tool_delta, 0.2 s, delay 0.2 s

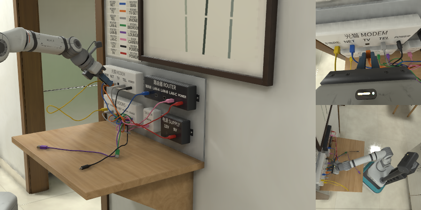R -205 351 1878, 59 69 41, 57 0 -82, 14. Base. Camera 564, 0 23 97, 100 0 0

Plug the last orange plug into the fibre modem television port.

R503500501501497501486 B500500500
